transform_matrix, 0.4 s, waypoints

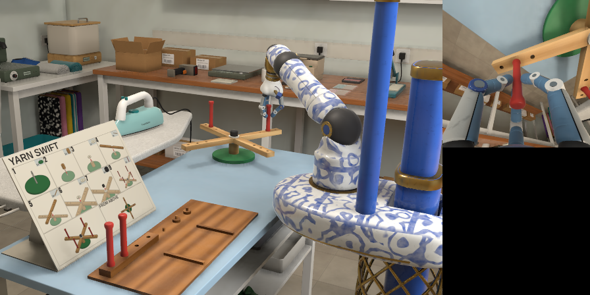R 493 -518 939, 13 -14 -98, 98 19 10, 16, tips 0 -15 146, 15 9 146, -13 8 145. Base. Camera -320 1474 1465, 44 -85 -30, -89 -46 2
matrix: -0.172 0.977 0.127 0.493 0.972 0.189 -0.138 -0.518 -0.159 0.099 -0.982 0.939; gripper: 0.016; thumb: 0.000 -0.015 0.146; index: 0.015 0.009 0.146; middle: -0.013 0.008 0.145
base: 0.000 0.000 0.000

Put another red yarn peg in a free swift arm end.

gripper: 0.038; thumb: 0.000 -0.027 0.146; index: 0.024 0.013 0.147; middle: -0.023 0.014 0.146
